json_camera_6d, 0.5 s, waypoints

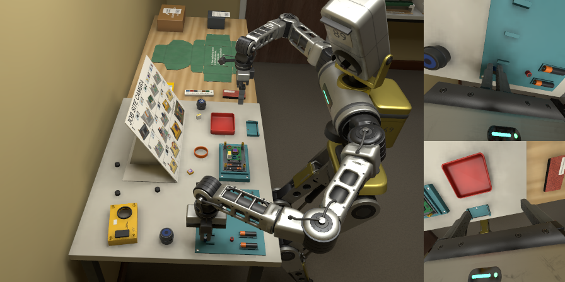R 115 -197 1453, -4 74 67, 2 -67 74, 110. L -19 284 1063, -4 74 67, 100 4 1, 9. Base. Camera 942, 4 -74 -67
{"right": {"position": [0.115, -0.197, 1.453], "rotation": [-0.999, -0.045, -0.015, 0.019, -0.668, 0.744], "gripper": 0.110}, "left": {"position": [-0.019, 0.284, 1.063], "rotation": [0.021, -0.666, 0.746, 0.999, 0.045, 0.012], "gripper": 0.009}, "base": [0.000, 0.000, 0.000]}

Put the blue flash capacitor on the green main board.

{"right": {"position": [0.115, -0.197, 1.453], "rotation": [-0.999, -0.045, -0.015, 0.019, -0.668, 0.744], "gripper": 0.110}, "left": {"position": [-0.011, 0.234, 1.045], "rotation": [0.169, -0.658, 0.734, 0.985, 0.139, -0.102], "gripper": 0.000}, "base": [0.000, 0.000, 0.000]}
